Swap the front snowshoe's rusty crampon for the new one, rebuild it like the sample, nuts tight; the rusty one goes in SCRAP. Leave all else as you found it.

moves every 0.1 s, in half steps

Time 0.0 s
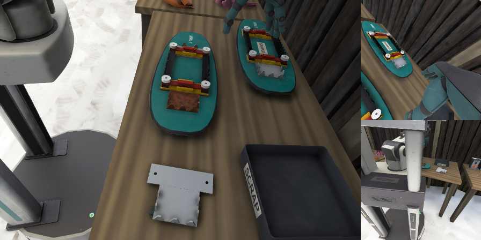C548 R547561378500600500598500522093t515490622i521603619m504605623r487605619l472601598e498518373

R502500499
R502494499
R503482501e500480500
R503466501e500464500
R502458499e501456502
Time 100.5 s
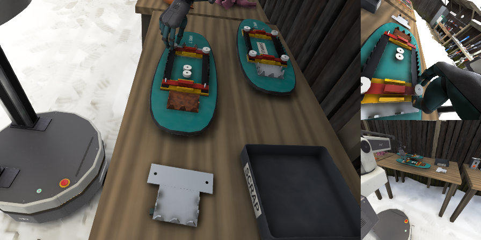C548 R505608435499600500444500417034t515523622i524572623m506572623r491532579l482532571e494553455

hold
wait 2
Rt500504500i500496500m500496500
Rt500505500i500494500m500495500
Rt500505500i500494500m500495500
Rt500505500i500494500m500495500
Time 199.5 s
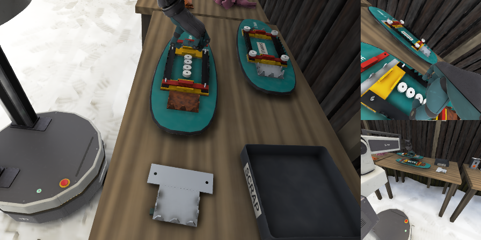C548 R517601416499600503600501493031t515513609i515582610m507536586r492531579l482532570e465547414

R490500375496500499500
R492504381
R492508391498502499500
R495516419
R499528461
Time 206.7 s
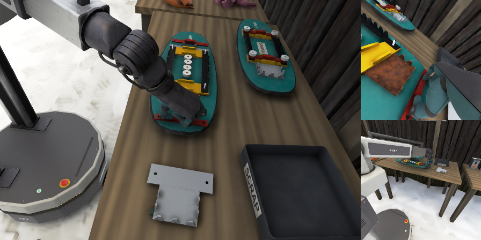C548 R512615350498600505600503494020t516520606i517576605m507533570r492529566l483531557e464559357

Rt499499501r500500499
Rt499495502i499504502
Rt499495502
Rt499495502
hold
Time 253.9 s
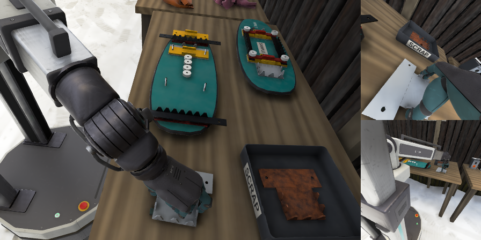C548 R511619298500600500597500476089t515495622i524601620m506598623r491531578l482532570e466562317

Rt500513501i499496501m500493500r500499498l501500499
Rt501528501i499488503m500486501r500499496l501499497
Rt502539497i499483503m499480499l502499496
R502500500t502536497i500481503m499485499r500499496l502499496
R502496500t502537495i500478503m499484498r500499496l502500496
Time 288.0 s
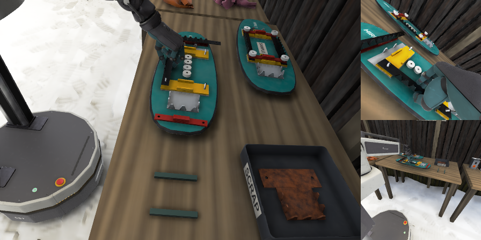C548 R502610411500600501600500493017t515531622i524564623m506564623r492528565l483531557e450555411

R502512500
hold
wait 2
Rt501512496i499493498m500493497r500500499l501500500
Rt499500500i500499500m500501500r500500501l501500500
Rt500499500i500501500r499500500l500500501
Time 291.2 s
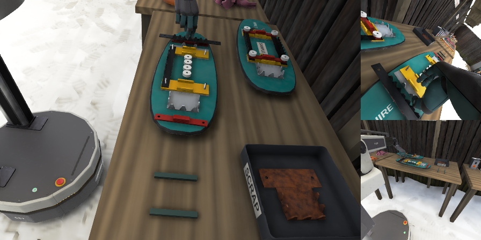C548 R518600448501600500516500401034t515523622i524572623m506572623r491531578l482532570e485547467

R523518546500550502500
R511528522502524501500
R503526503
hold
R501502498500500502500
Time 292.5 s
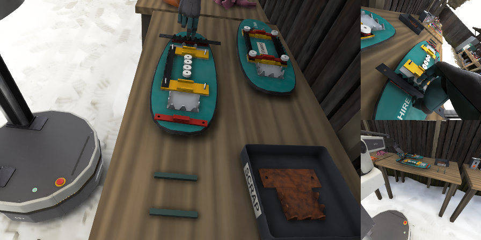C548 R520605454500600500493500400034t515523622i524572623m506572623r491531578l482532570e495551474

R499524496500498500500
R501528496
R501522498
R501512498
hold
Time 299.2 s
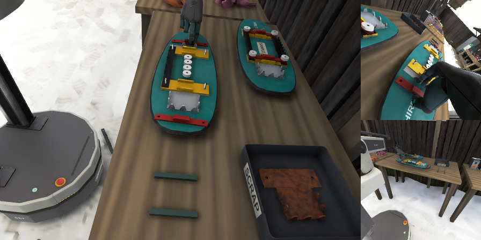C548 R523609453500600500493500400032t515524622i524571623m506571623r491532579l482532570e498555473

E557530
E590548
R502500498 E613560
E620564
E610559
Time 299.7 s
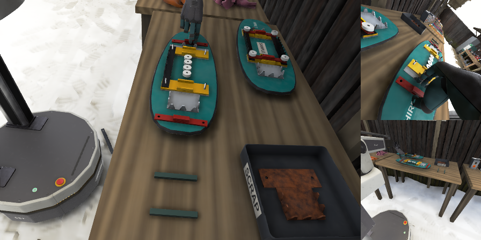C548 R523609453500600500493500400032t515524622i524571623m506571623r491532579l482532570e498555473

R500500498 E584545
hold
hold
hold
hold
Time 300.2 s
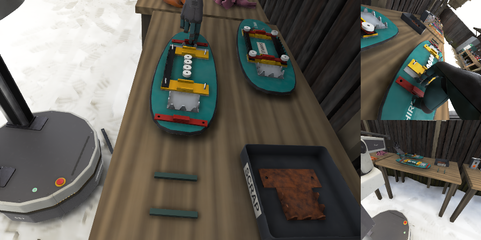C548 R523609453500600500493500400032t515524622i524571623m506571623r491532579l482532570e498555473

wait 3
E503500
E516497
E539493
E566488
E594483
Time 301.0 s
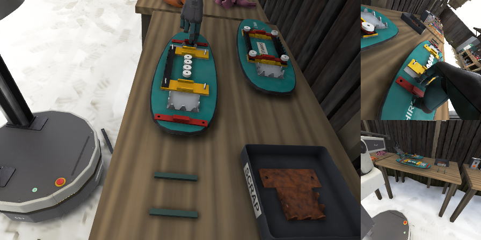C548 R523609453500600500493500400032t515524622i524571623m506571623r491532579l482532570e498555473

E619478
E640474
E656471
E664470
E667469
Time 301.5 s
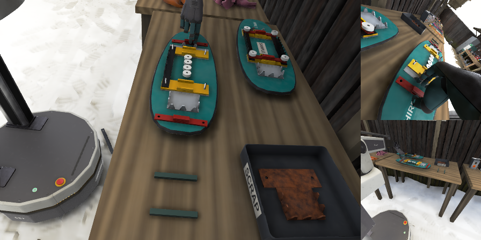C548 R523609453500600500493500400032t515524622i524571623m506571623r491532579l482532570e498555473

E663470
E652472
E635475
E613479
E586484
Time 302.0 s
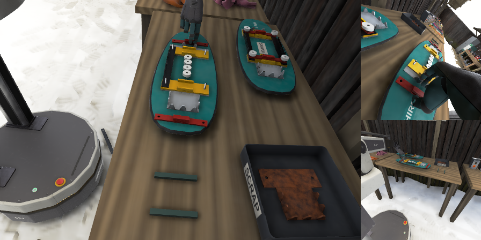C548 R523609453500600500493500400032t515524622i524571623m506571623r491532579l482532570e498555473

E556490
hold
hold
hold
hold
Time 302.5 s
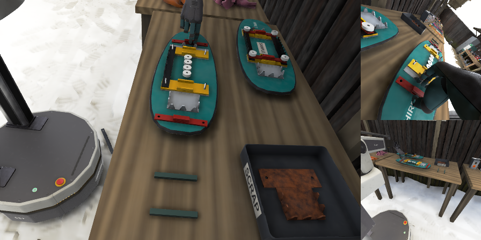C548 R523609453500600500493500400032t515524622i524571623m506571623r491532579l482532570e498555473

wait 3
E495500
E482500
E462499
E438499
E413498
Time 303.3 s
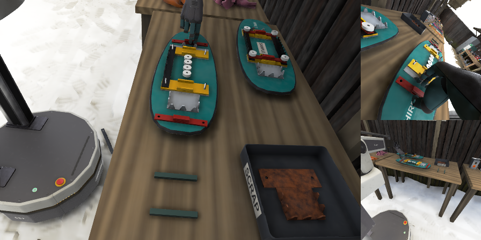C548 R523609453500600500493500400032t515524622i524571623m506571623r491532579l482532570e498555473

E390498
E370497
E352497
E339497
E329497
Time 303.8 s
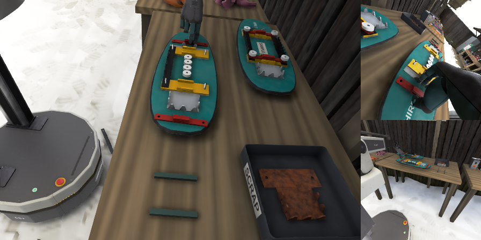C548 R523609453500600500493500400032t515524622i524571623m506571623r491532579l482532570e498555473

E324497
E322496
E325496
E331497
E342497
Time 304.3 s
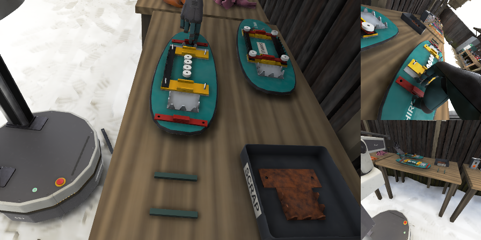C548 R523609453500600500493500400032t515524622i524571623m506571623r491532579l482532570e498555473

E357497
E375497
E396498
E420499
E445499
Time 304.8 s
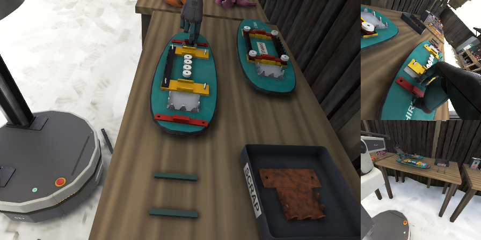C548 R523609453500600500493500400032t515524622i524571623m506571623r491532579l482532570e498555473

hold
hold
hold
hold
hold
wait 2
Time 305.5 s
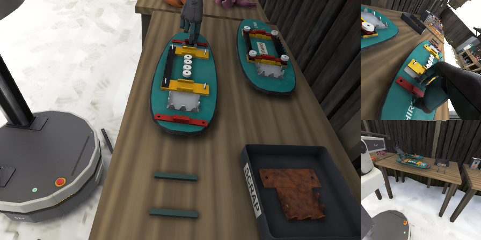C548 R523609453500600500493500400032t515524622i524571623m506571623r491532579l482532570e498555473

R500484498
R500468500500498500500
R499454506500486500500
R498448514500468500500
R498462527500444500500
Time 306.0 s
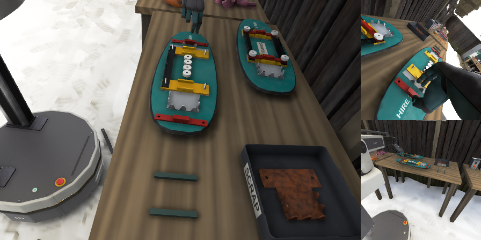C548 R523599456500600500511500401032t515524622i524571623m506571623r491532579l482532570e494547474

R498486537500424500500
R497496541500418500500
R496498539500416500500
R499498541502416498500
R499498541502416498500
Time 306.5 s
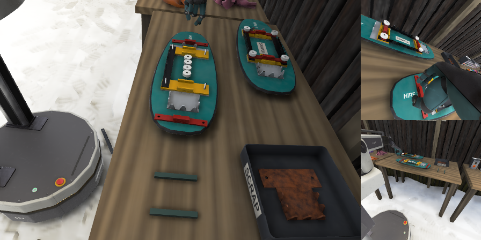C548 R522598467499600500573500432032t515524622i524571623m506571623r491532579l482532570e476545474

R499498541502416500500
R499498541502416500500
R499498543502414500500
R499498541502416500500
R498498539504422499500
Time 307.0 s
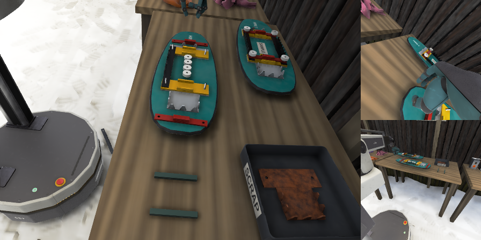C548 R521597478499600499600501505031t515524622i524571623m506571623r491532579l482532570e470544466

R500496535504430499500
R500498522502448500500
R500498514502466500500
R501500506
R502500500502496500500
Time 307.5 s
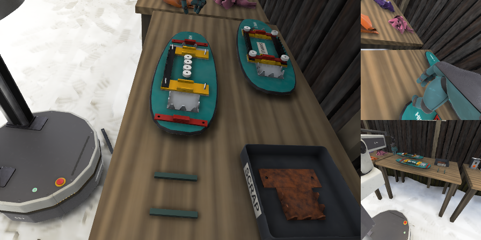C548 R521597485500600499589500545031t515524622i524571623m506571623r491532579l482532570e474544462

hold
hold
hold
B495500500
B487500500
B479500500
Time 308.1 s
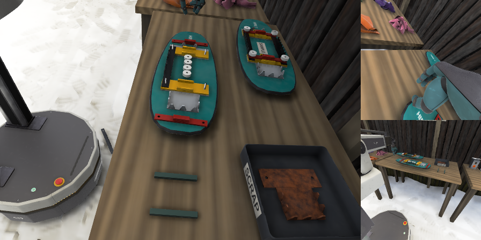C548 R519597485500600500589500545031t515524622i524571623m506571623r491532579l482532570e471544462

B470500500
B462500500
B455500499
B448500499
B443500500
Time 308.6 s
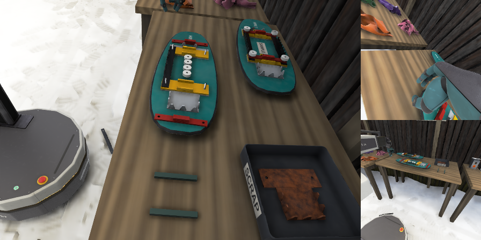C548 R497597486500600500589500545031t515524622i524571623m506571623r491532579l482532570e449544463

B438500500
B435500499
B433500499
B432500500
B432500500
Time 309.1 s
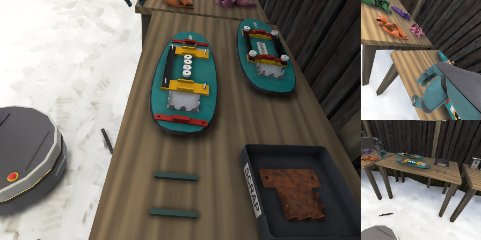C548 R460597488500600500589500545031t515524622i524571623m506571623r491532579l482532570e413544465

B434500499
B436500499
B440500500
B445500500
B450500500
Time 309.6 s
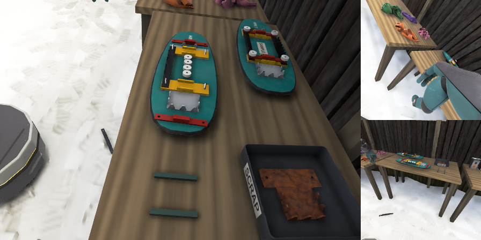C548 R426596490501600500589499545031t515524622i524571623m506571623r491532579l482532570e379544467

B457500500
B465500499
B472500499
B481500500
B490500500
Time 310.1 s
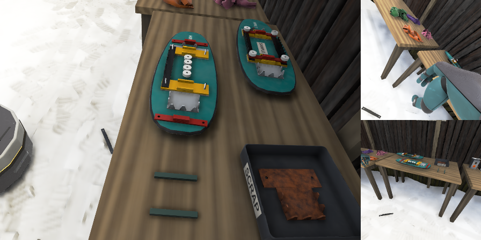C548 R408596491501600500589499545031t515524622i524571623m506571623r491532579l482532570e361544468

hold
hold
hold
hold
hold
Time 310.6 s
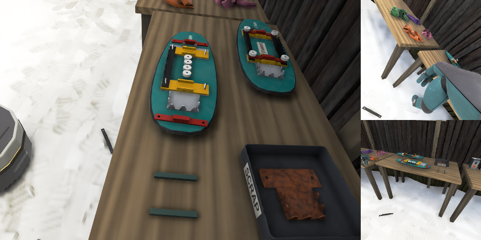C548 R407597491500600500589500545031t515524622i524571623m506571623r491532579l482532570e360544468

R502504498
R502512498e500512500
R502518498e502518500
R502524498e500526500
R502530498e500532500
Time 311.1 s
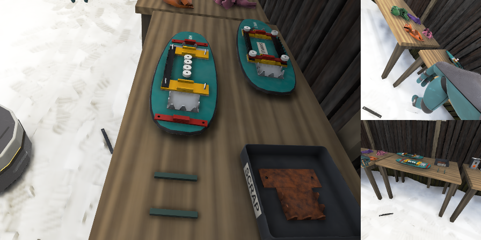C548 R407601491500600500589500545031t515524622i524571623m506571623r491532579l482532570e360548468

R502538498e500538500
R500544498e500544500
R500550498e500548500
R502544498e500544500
R502540498e500540500
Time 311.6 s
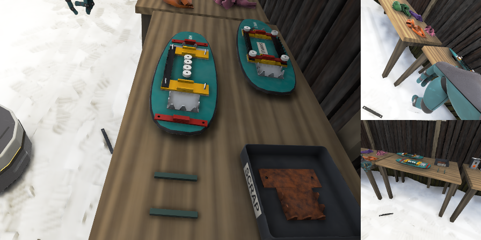C548 R407612491501600500589500545031t515524622i524571623m506571623r491532579l482532570e360560468

R499536496e500536500
R500536498e500536500
R502536498e502536502
R502534498e500536500
R500538498e500538500
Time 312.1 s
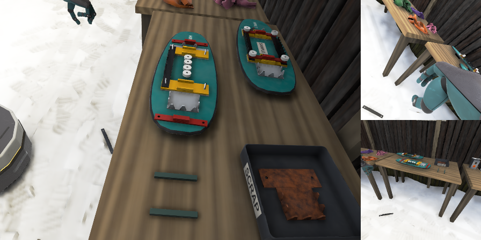C548 R407623491500600500589500545031t515524622i524571623m506571623r491532579l482532570e360570468

R500538498e500538500
R502536498e500538500
R502540498e500542500
R502542498e500544500
R500544498e500544500
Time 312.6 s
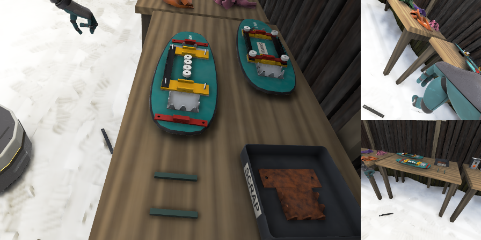C548 R407635491500600500589500545031t515524622i524571623m506571623r491532579l482532570e360582468

R500542498e500542500
R502542498e500542500
R502536498e500538500
R500538498e500538500
R500538498e500540500
